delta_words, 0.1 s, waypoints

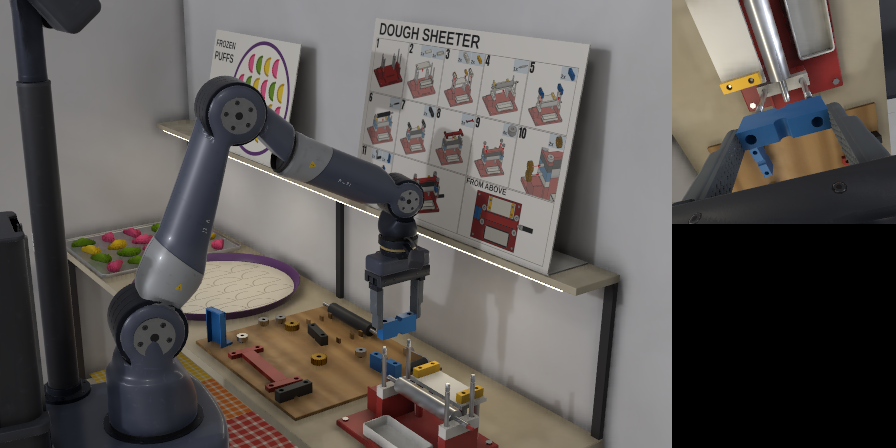R 108 658 1513, 0 100 0, -82 0 -57, 75. Base. Camera 1669, 0 31 95, 100 0 0

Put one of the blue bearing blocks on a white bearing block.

R right 1 down 6 tipaway 0 close 9 B501501500
